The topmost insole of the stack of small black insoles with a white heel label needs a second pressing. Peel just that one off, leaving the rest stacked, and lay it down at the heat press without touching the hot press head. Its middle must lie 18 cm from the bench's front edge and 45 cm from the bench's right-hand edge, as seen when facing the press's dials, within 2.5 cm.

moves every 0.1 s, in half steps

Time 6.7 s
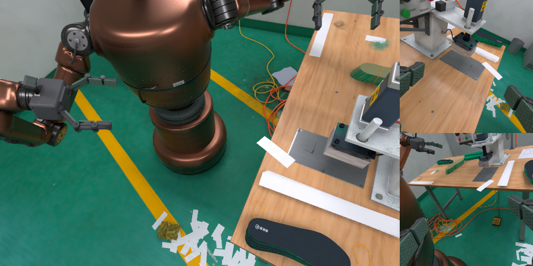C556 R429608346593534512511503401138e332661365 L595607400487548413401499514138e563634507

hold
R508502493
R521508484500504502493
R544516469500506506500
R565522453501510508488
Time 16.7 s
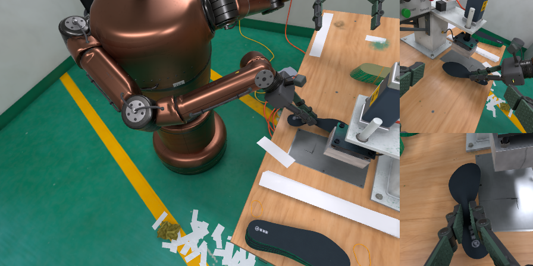C556 R574656356570567476468500405013e445624348 L595607400487548413401499514138e563634507

R544528473500502500500e532468520
R529524480500500502500e523476514
R515514487e513486507
hold
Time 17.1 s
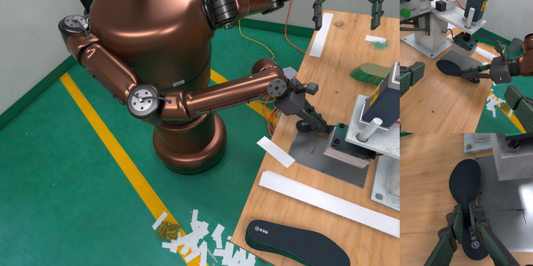C556 R580661352569568476468499405013e449620351 L595607400487548413401499514138e563634507

hold
hold
hold
hold
R500500500502500500540
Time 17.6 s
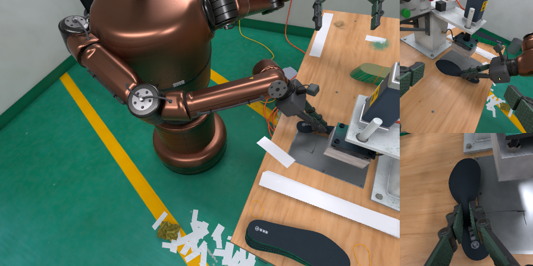C556 R581661352569568476468499405013e449620351 L595607400487548413401499514138e563634507

R500500500502500500540
R500500500500502500540
R498498500500500500540
hold
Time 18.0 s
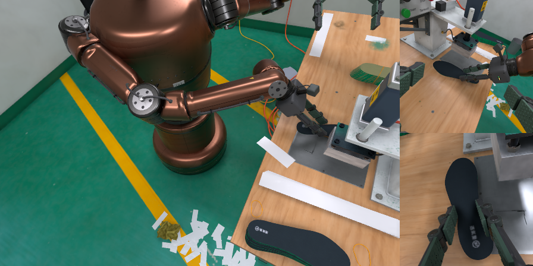C556 R581661352569568476467500405042e449620351 L595607400487548413401499514138e563634507

R498498500500500500500
hold
hold
R498498502
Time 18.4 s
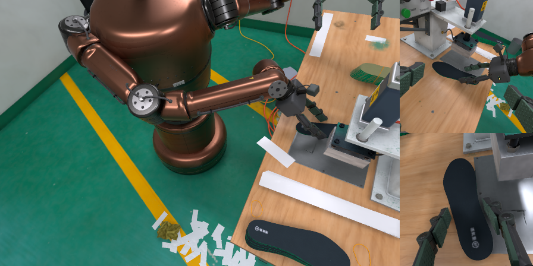C556 R581661352569568476467500406063e449620351 L595607400487548413401499514138e563634507

R488488505
R475476508
R453456516
R437442521
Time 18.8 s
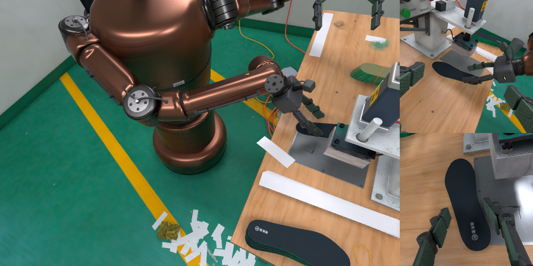C556 R576657354569568476467500406063e447619349 L595607400487548413401499514138e563634507

R430432523
R428432524
R436440523
R445450520
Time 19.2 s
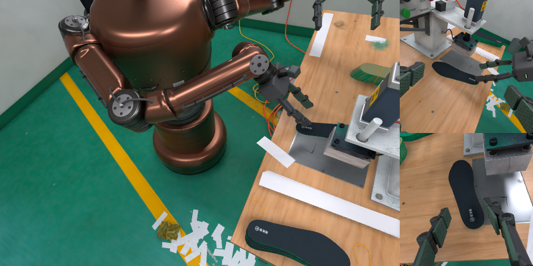C556 R566647358569568476467500406063e440615342 L595607400487548413401499514138e563634507

R459462515
R471472510
R482484505
R490492503
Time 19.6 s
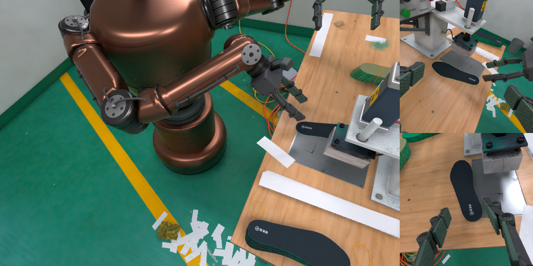C556 R561642359569568476467500406063e437613340 L595607400487548413401499514138e563634507

hold
hold
hold
hold
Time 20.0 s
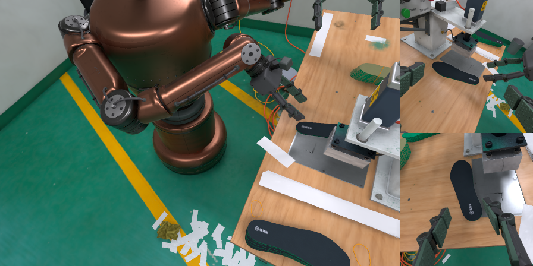C556 R561642359569568476467500406063e437613340 L595607400487548413401499514138e563634507

hold
hold
hold
hold
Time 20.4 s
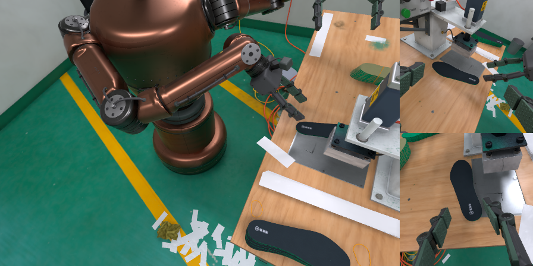C556 R561642359569568476467500406063e437613340 L595607400487548413401499514138e563634507

done
